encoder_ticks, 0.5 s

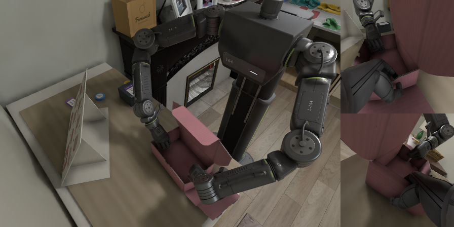R joints 75 36 -117 83 129 -35 -62, 449 -102 29, -19 2 -98, 13 99 -1, 13, tips 14 28 104, 18 52 105, 3 54 104, -10 54 102, -24 52 92. L joints 65 28 -95 60 122 -75 -60, 446 125 47, -53 11 -84, 4 99 10, 0, tips 14 -28 90, 17 -40 89, 5 -38 50, -9 -36 47, -18 -35 42. Torso joints 775. Base. Camera 824 305 824, -48 -48 -73, -73 69 2
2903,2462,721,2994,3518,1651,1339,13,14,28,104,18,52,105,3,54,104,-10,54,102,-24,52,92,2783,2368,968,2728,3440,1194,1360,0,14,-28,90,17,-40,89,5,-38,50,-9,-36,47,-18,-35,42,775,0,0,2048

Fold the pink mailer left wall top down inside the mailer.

2903,2470,733,2996,3531,1623,1346,0,16,57,90,17,39,100,3,46,103,-10,49,101,-23,51,92,2775,2367,966,2721,3442,1193,1356,1,17,-47,80,19,-27,80,5,-38,52,-9,-35,47,-18,-35,43,774,0,0,2048
